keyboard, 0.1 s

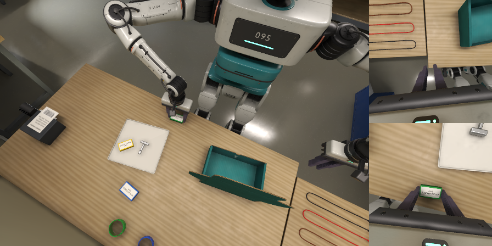R -13 794 402, 0 100 0, -94 0 34, 69. L 534 669 140, 0 100 0, -93 1 37, 20. Base. Camera 809, 3 91 42, 100 -3 0

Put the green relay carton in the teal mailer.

R> r1 x5
